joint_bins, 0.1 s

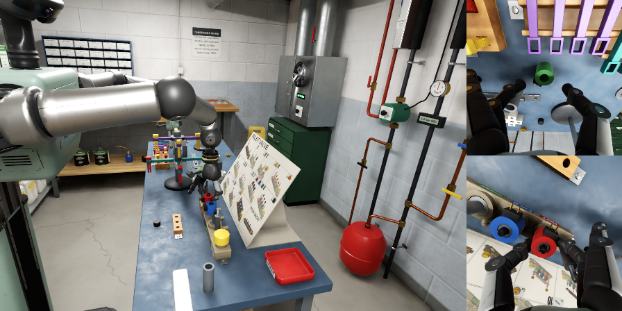R joints 100 1 -113 78 -70 15 44, 547 23 71, -2 -1 -100, -53 85 0, 31, tips 0 -26 144, 23 84 143, 0 23 146, -23 77 145. L joints 106 76 -122 59 -69 15 -19, 470 707 72, 14 -2 -99, 7 100 -1, 60, tips 0 40 145, 23 -102 129, 0 -38 147, -23 -102 129. Torso joints 747. Base. Camera 387 -840 564, 26 90 -35, 96 -26 5

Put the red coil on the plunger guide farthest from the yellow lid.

128 128 128 128 128 128 128 32 128 126 128 128 127 130 128 131 129 128 128 128 125 128 128 128 131 129 129 121 128 127 128 128 128 128 128 129 128 128 128 128 128 128 128 128
